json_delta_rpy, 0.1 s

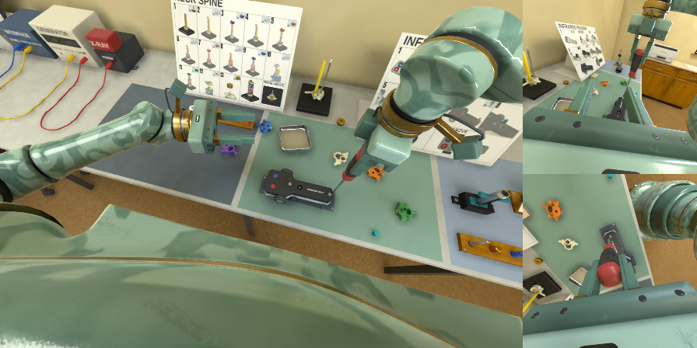R 363 -123 1018, 0 3 -100, -98 19 1, 28. L 394 114 1013, 27 -96 -7, -96 -27 -2, 50. Base. Camera 123 16 1362, 43 11 -89, 25 -97 0

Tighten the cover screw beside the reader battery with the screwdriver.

{"right": {"position": {"x": 1.2, "y": 0.2, "z": -0.3}, "rotation": {"roll": 0.2, "pitch": 0.1, "yaw": 12.8}, "grip": 0.00}}
